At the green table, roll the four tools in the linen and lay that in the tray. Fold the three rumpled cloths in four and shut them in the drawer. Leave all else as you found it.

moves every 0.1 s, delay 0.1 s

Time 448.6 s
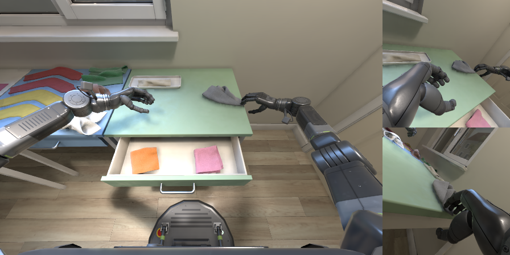C555 R579638376449580531432440542052t515516624i521583625m504583625r488579622l473580609e605593282 L460602344586550486479508403042t515482624i521424625m504424625r487424622l472422610e376574259 E500548

R505504500504500508500m500495500
R503502500505500507500t500503500m500499500r500495500l500496500
R500501498504500505500t500503500
R499500498502500503500t500503500i500497500m500498499r500502500l499502500
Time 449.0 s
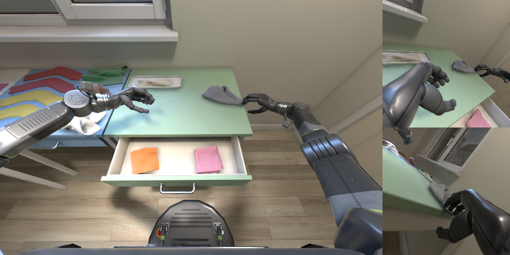C555 R580638376440572536439430537049t515519624i521584625m504582626r488574622l473576609e597591289 L460602344586550486479508403042t515482624i521424625m504424625r487424622l472422610e376574259 E500548

R499498498t500508499i500493500m500496499r500503500
R498497499t500502500i500495500m500495500r500495500l500495500
R498497499t500502500i500492500m500490500r500495500l500494500
R498496500t500501501i500488500m500488500r500495500l500494500
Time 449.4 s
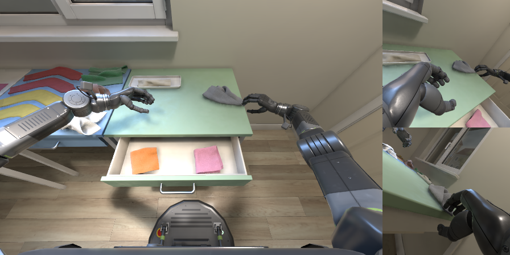C555 R580638376439570537440429537040t515524624i521579625m504579625r488573622l473575609e598592288 L460602344586550486479508403042t515482624i521424625m504424625r487424622l472422610e376574259 E500548

R498497500i500488500m500488500r500495500l500495500
R498498500t500505501i500487500m500487500r500495500l500495500
R498498500t500504500i500493500m500494500r500495500l500495500
R499498501t500505500i500492499m500499499r500495500l500495500
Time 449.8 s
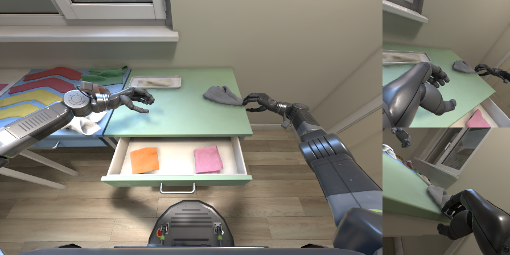C555 R579636377439570537440429537026t515527625i521568626m504567626r488566622l472568609e599593287 L460602344586550486479508403042t515482624i521424625m504424625r487424622l472422610e376574259 E500548

R499498501t500505500i500492499r500495500l500495500
R498496502t500505499i500492499r500495500l500495500
R498495502t500505499i500492499r500495500l500495500
R499494502t499505500i500493499r500495500l500495500
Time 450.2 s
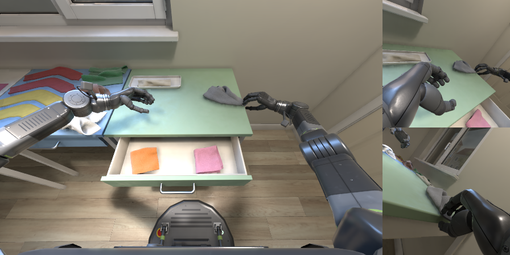C555 R578635378439570537440429537017t516533624i521561626m504568625r488560622l472562609e599592287 L460602344586550486479508403042t515482624i521424625m504424625r487424622l472422610e376574259 E500548

R499494501i500493499r500495500l500495500
R499495500t500503500i500494500r500495500l500495500
Rt500505500i500495500r500495500l500495500
Rt500505500i500494500r500494500l500495500
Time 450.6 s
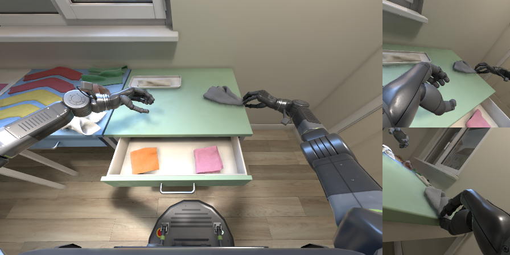C555 R578633378439571537440429537009t515537625i522555626m504568625r488554622l472555609e600592287 L460602344586550486479508403042t515482624i521424625m504424625r487424622l472422610e376574259 E500548

Rt500506500i499493499r500494500l500495500
Rt500508499i499493498l500496500
Ri499496499
Rt501509497i499493498m500498500r500504500l500504500
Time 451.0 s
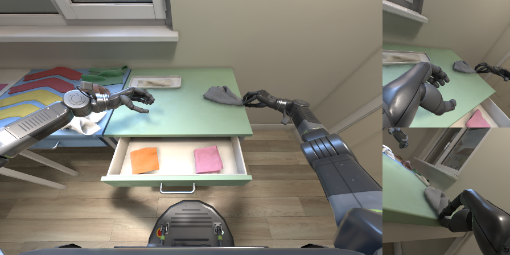C555 R578633378439570537440429537007t515538626i521552626m504568625r487548622l472550609e600592287 L460602344586550486479508403042t515482624i521424625m504424625r487424622l472422610e376574259 E500548

Rt501517494i499489496m500496499
Rt502523490i498484494m500494498
Rt502523490
hold
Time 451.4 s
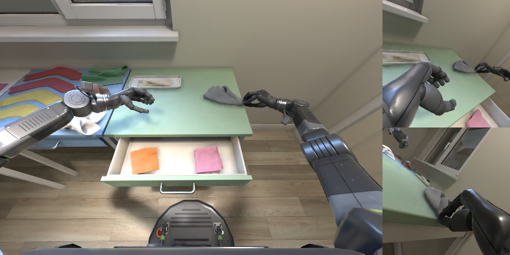C555 R578633378439570537440429537001t514542625i520553626m504563624r487552622l472554609e600592287 L460602344586550486479508403042t515482624i521424625m504424625r487424622l472422610e376574259 E500548

hold
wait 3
R501494499499501498500
R501487498498502496500 L501498500500499499500
R499480497496503494500 L502497500
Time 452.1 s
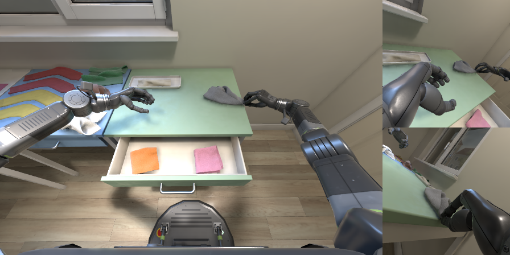C555 R578632378441572536439431538000t513543624i518553626m504561623r487552622l472554609e604593283 L460602344586550486479508402042t515482624i521424625m504424625r487424622l472422610e376574259 E500548

R494475498495503493500 L503497500499499498500
R491474499495504492500e523488487 L502498501499500498500
R489474500494504491500 L502498501499500498500
R489475500494504492500i501483494 L501497501499499498500
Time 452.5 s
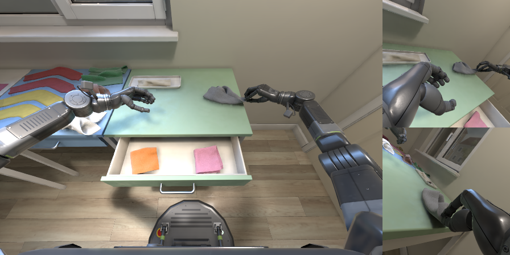C555 R576624378451580534434440546000t513543624i518554626m504561623r487552622l472554609e613590277 L461601345587547486480508402042t515482624i521424625m504424625r487424622l472422610e377575260 E500548

R488475500494504492500 L502497501499499498500
R488475500495504493500 L502498501499499498500
R487475500495504494500 L502498501499500498500
R486476500495504495500 L502498501499500498500
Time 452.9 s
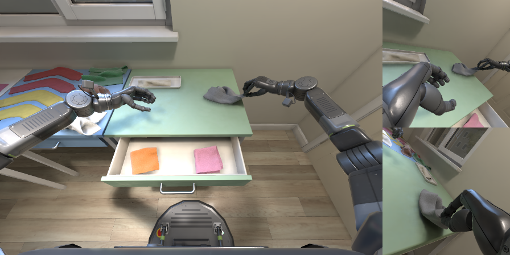C555 R572615378462588529431452554000t513544624i519553626m504561623r487552622l472554609e617583277 L462601346588545487482506402042t515482624i521424625m504424625r487424622l472422610e377576260 E500548

R485476500495504495500 L502497501499499498500
R484477500496504496500 L502497501499499498500
R484477500496504496500t504519492 L502497500500499498500
R484478499496503497500e500481508 L502498500500500498500
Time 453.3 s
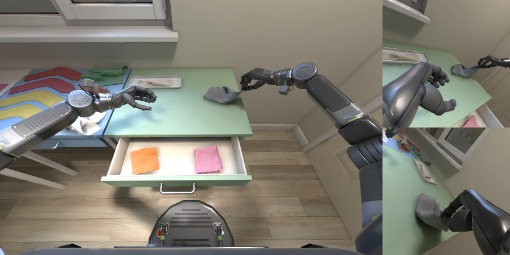C555 R566606378469592525431460561000t513544624i519553626m504561623r487552622l472554609e618576279 L463600346590542487483506402042t515482624i521424625m504424625r487424622l472422610e378576261 E500548

R485478499496503497500 L502498501499499498500
R485477499496504497500 L502498501499499498500
R484477500496504497500 L502497501499499498500
R484477499496503497500 L502497501499500498500
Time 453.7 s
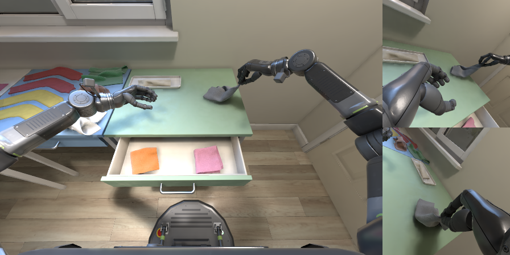C555 R560597378474594521433467566000t513544624i519553626m504561623r487552622l472554609e618568282 L464599347591539487484505401042t515482624i521424625m504424625r487424622l472422610e378577261 E500548

R484478498496503497500 L502497501499499498500
R484478498497503498500 L502497501499499498500
R484479497497503499500 L502498500499499498500
R484479496498503499500 L502498501500500498500
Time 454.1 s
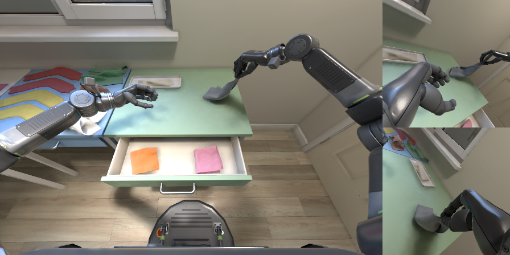C555 R553589378478596518435472571000t513544624i519553626m504561623r487552622l472554609e615563286 L465598348592536487485504401042t515482624i521424625m504424625r487424622l472422610e379577262 E500548

R484479495498502499500 L503497501500500498500
R484480495499502500500 L503497501499499498500
R484479494 L502497501499499498500
R485480494499501501500 L502497500499499498500
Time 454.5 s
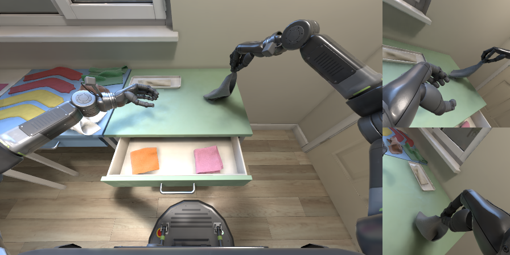C555 R547581376480597516437474573000t513544624i519553626m504561623r487552622l472554609e613559288 L466598348593534488486503401042t515482624i521424625m504424625r487424622l472422610e379578262 E500548

R485479494499501500500e494487506 L502497500499499498500
R484480494499502500500e494486506 L503498500499499498500
R483479493 L502498501499500498500
R483480494499501501500 L502497501500500498500
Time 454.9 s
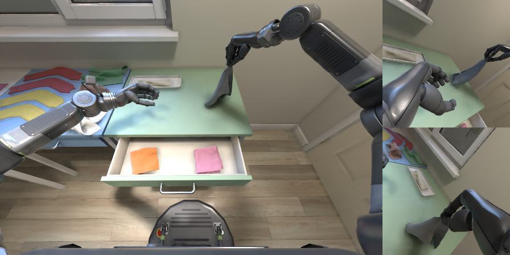C555 R540573374480597515438475575000t513544624i519553626m504561623r487552622l472554609e611554290 L466597349594531488487502401042t515482624i521424625m504424625r487424622l472422610e380579262 E500548

R484479494499501501500 L502497501500499498500
R484480494499502501500 L503498500499499498500
R484480493499502501500 L503497501499499498500
R484481493 L503497501499499498500
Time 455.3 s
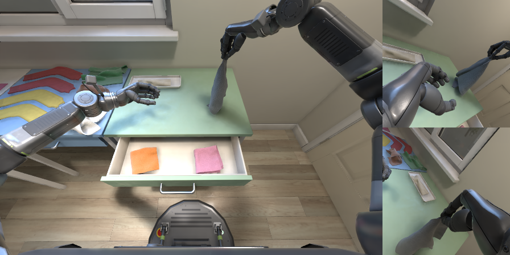C555 R534565372479597514440476576000t513544624i519553626m504561623r487552622l472554609e608550292 L467596350595528489488502401042t515482624i521424625m504424625r487424622l472422610e380580263 E500548

R483481493499501501500 L503497501499499498500
R483481493499501502500 L502498501499499498500
R483481492 L502497501500499498500
R483482492500501502500 L502498501500500498500
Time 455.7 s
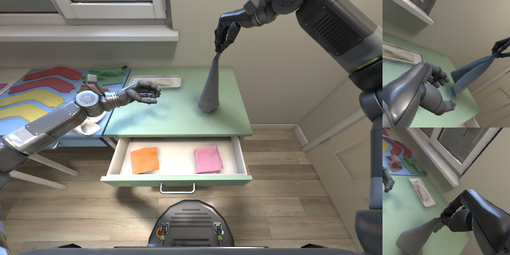C555 R527558369477596513442476578000t513544624i519553626m504561623r487552622l472554609e605546294 L468596350596525490489501401042t515482624i521424625m504424625r487424622l472422610e381581263 E500548

R483482492500501502500 L503497500500500498500
R485484493499501502500e492489503 L502498500499499498500
R488487493499501502500 L502498500499499498500
R491489495 L502498500
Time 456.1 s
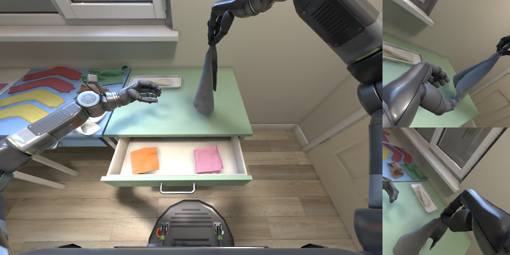C555 R520552367475596512443475579000t513544624i519553626m504561623r487552622l472554609e602542296 L469595351597522491490500400042t515482624i521424625m504424625r487424622l472422610e382582263 E500548

R493493496 L502499500500500499500
hold
hold
hold
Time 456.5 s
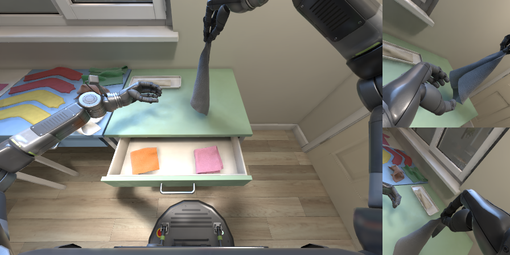C555 R517550366474596512444475579000t513544624i519553626m504561623r487552622l472554609e600541296 L469595352597521490490500400042t515482624i521424625m504424625r487424622l472422610e382582264 E500548

hold
hold
hold
hold
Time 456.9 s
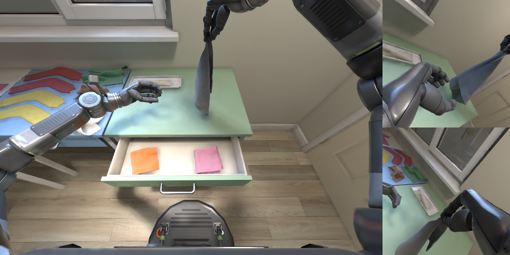C555 R517550366474596512444475579000t513544624i519553626m504561623r487552622l472554609e600541296 L469595352597521491490500400042t515482624i521424625m504424625r487424622l472422610e382582264 E500548

hold
hold
hold
hold
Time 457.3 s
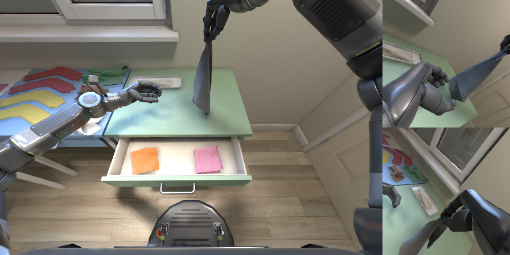C555 R517550366474596512444475579000t513544624i519553626m504561623r487552622l472554609e600541296 L469595352597521491490500400042t515482624i521424625m504424625r487424622l472422610e382582264 E500548

hold
hold
hold
hold
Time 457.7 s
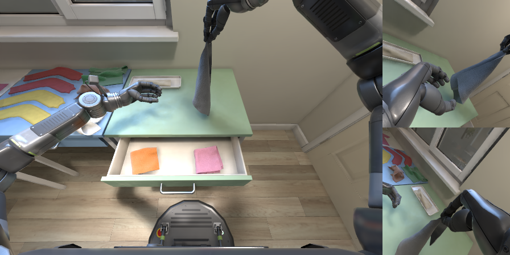C555 R517550366474596512444475579000t513544624i519553626m504561623r487552622l472554609e600541296 L469595352597521491490500400042t515482624i521424625m504424625r487424622l472422610e382582264 E500548

hold
hold
hold
hold
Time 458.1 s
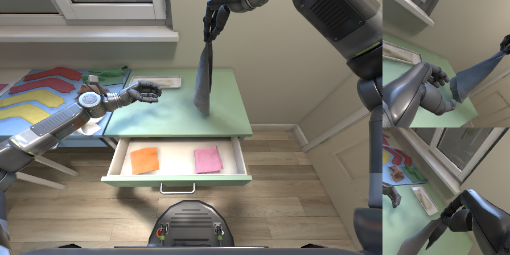C555 R517550366474596512444475579000t513544624i519553626m504561623r487552622l472554609e600541296 L469595352597521491490500400042t515482624i521424625m504424625r487424622l472422610e382582264 E500548

hold
hold
hold
hold
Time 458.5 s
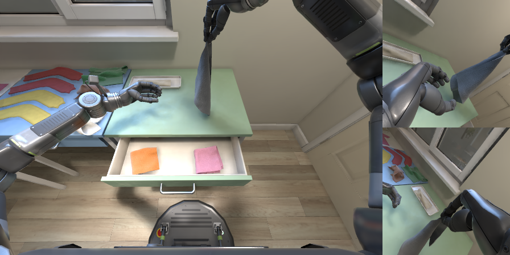C555 R517550366474596512444475579000t513544624i519553626m504561623r487552622l472554609e600541296 L469595352597521491490500400042t515482624i521424625m504424625r487424622l472422610e382582264 E500548

hold
hold
hold
hold
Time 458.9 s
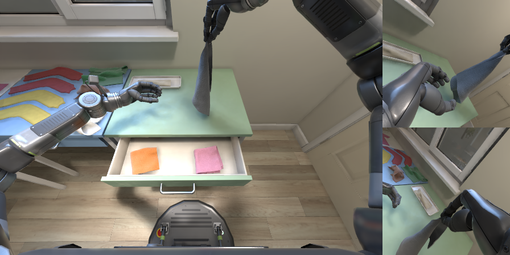C555 R517550366474596512444475579000t513544624i519553626m504561623r487552622l472554609e600541296 L469595352597521491490500400042t515482624i521424625m504424625r487424622l472422610e382582264 E500548

hold
hold
hold
hold
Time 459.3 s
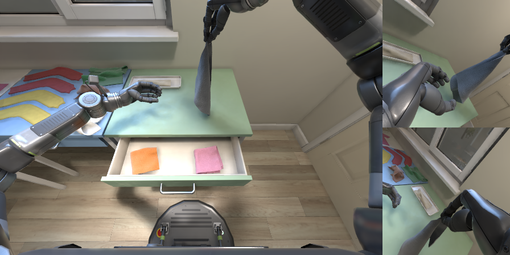C555 R517550366474596512444475579000t513544624i519553626m504561623r487552622l472554609e600541296 L469595352597521491490500400042t515482624i521424625m504424625r487424622l472422610e382582264 E500548

hold
hold
hold
hold
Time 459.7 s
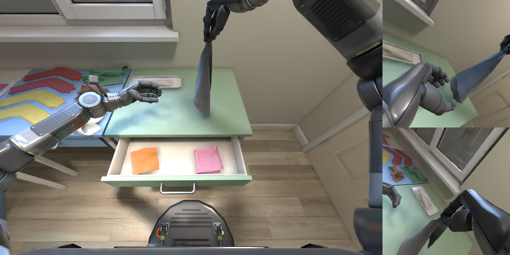C555 R517550366474596512444475579000t513544624i519553626m504561623r487552622l472554609e600541296 L469595352597521491490500400042t515482624i521424625m504424625r487424622l472422610e382582264 E500548

hold
hold
hold
hold
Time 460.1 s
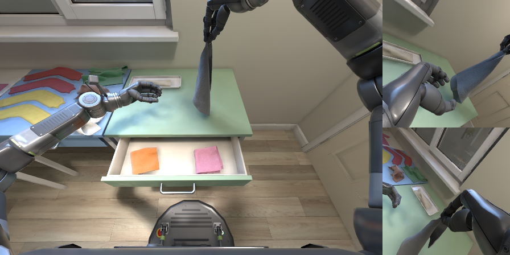C555 R517550366474596512444475579000t513544624i519553626m504561623r487552622l472554609e600541296 L469595352597521491490500400042t515482624i521424625m504424625r487424622l472422610e382582264 E500548

hold
hold
hold
hold
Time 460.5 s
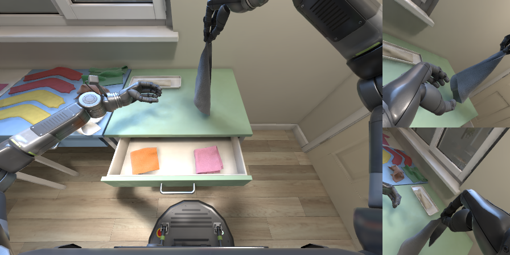C555 R517550366474596512444475579000t513544624i519553626m504561623r487552622l472554609e600541296 L469595352597521491490500400042t515482624i521424625m504424625r487424622l472422610e382582264 E500548

hold
hold
hold
hold
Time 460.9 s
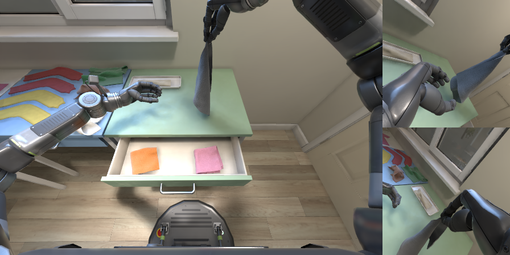C555 R517550366474596512444475579000t513544624i519553626m504561623r487552622l472554609e600541296 L469595352597521491490500400042t515482624i521424625m504424625r487424622l472422610e382582264 E500548

hold
hold
hold
hold
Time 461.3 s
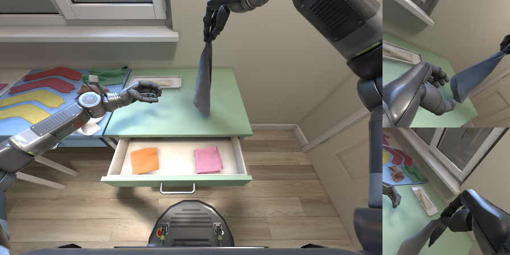C555 R517550366474596512444475579000t513544624i519553626m504561623r487552622l472554609e600541296 L469595352597521491490500400042t515482624i521424625m504424625r487424622l472422610e382582264 E500548

hold
R501498498
R501498497500498501500 L502498500500501500500
R501498496500495501500 L503498500
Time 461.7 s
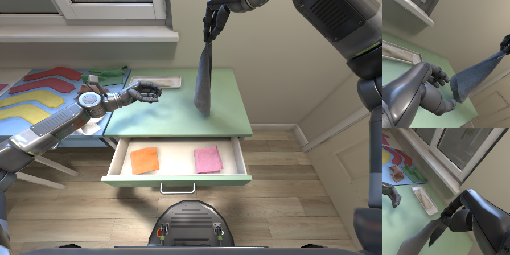C555 R517550366474596512444475579000t513544624i519553626m504561623r487552622l472554609e601542296 L469595352597521491490500400042t515482624i521424625m504424625r487424622l472422610e382582264 E500548

R502499496500492500500 L505498501500503500500
R502499495501489500500 L506499502500503500500
R501498494501488500500 L506499503500504500500
R502498494500488500500 L506499502500504500500r500501500l500501500
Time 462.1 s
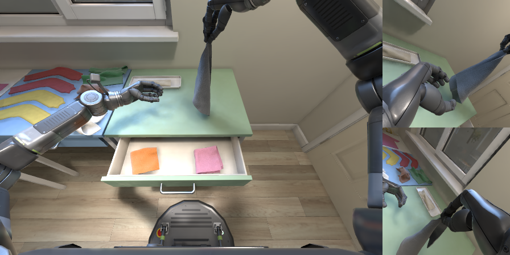C555 R518549364472596510435474571000t512544624i519553626m504561623r487552622l472554609e601544297 L471595353597521487487500401042t515482624i521424625m504424625r487424622l472422610e384583266 E500548

R502498494500488500500 L506498502500504500500t500496500i500503500m500501500
R501499494500488500500 L506498502500503499500t500499500i500501500
R501498494500488501500 L506499502500504500500t500495500i500503500m500501500e508507507
R501498494500488501500 L505499502500504500500t500501500i500499500e509509507
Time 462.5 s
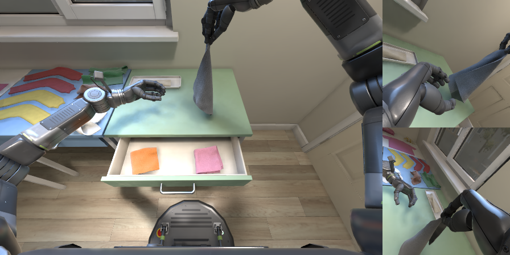C555 R518549362471596505424474559000t512545623i519553626m504562623r487552622l472554609e599546298 L473595353596520482481500402039t515480624i521426625m504425625r488425622l472423610e387585269 E500548

R501498494500488500500 L506499502500504500500t500501500i500499500
R501498494500488500500 L506498502500503499500i500499500
R501498494500488500500 L506498502500504500500
R501499494500488500500 L506498503500504500500r500501500l500501500
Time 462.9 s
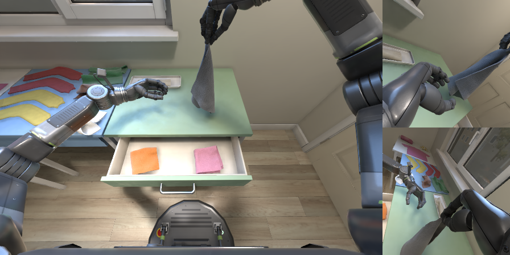C555 R518549360470596500415474546000t512545623i519552626m504562623r487552622l472554609e597547299 L475595354595519476476500403039t515480624i521426625m504426625r488425622l472423610e390587272 E500548

R501499494500489500500 L506498502500504500500
R501498494500489500500 L506500502500503500500
R501498494500488500500e491496504 L506499502500503500500
R500498494500488500500 L506499502500504500500
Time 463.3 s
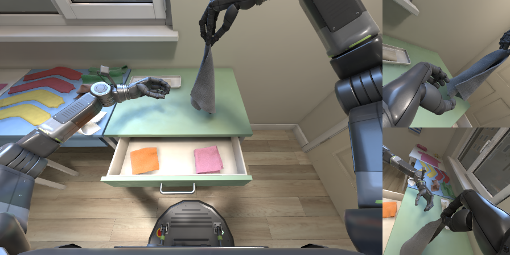C555 R518549357471596495409474531000t511545623i519552626m504562623r487552622l472554609e594547300 L477595356594519472471500404039t515480624i521426625m504426625r488426622l472423610e393587275 E500548

R500499495500488500500 L505498502500504500500t500495500i500503500m500501500
R500499494500488500500 L506498502500504500500t500499500i500501500
R500499494500488500500 L506499502500503499500
R500499494500488500500 L507499502500504499500r500501500l500501500
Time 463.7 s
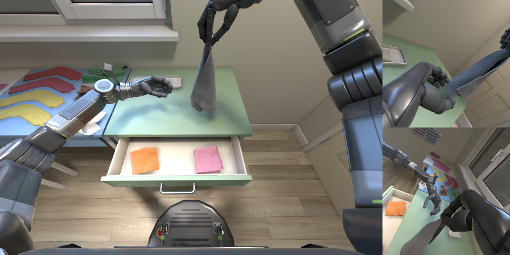C555 R518549355472596490405474515000t511545623i519552626m504562623r487552622l472554609e590546302 L479594357592519466466500406036t515478624i521427625m504426625r488426622l472423610e396587278 E500548

R500499494500488500500 L506499502500504500500
R500499494500488500500 L506498503500504500500
R500499494500488500500 L506498502500503500500
R499499494500488500500 L506498502500503500500
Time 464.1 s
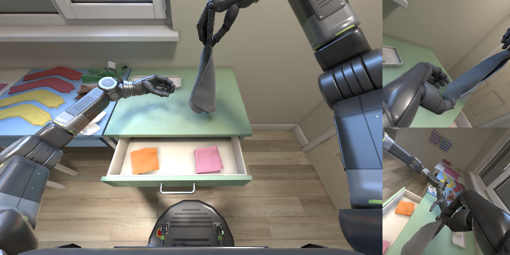C555 R518549353474596486403474499000t511545623i519551626m504562623r487552622l472554609e584545304 L481594358590518461461500408037t515479624i521427625m504427625r488426622l472424610e400587282 E500548

R499498494500489500500 L506499502500504500500i500501500m500501500
R499498494500489500500 L506499502500504500500
R500499495501490500500 L505498502500503500500
R500499495501491500500 L504498501500502500500
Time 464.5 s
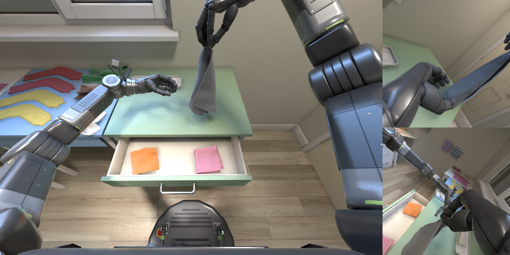C555 R517548351477596482405474484000t510545623i519551626m504562623r487552622l472554609e578543305 L484594359588518457456500410037t515479624i521428625m504427625r488427622l472424610e403587285 E500548

R500499496500493500500 L504499500500502500500
R500499496500495500500 L503499500500502500500e509505504
R501499497500497500500
hold
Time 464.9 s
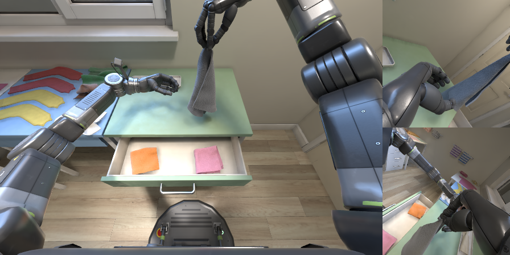C555 R517548350479596480407474475000t510545623i519551626m504562623r487552622l472554609e576542305 L485594359587518454454500411036t515479624i521428625m504427625r488427622l472424610e406588286 E500548

hold
hold
hold
L501499499
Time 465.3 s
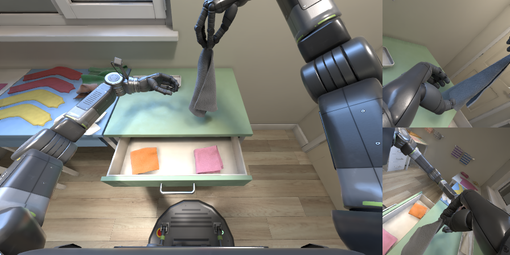C555 R518548350479596480407474475000t510545623i519551626m504562624r487552622l472554609e575542305 L485594359587518454454500411036t515479624i521428625m504427625r488427622l472424610e406588286 E500548

hold
L502499499
hold
hold
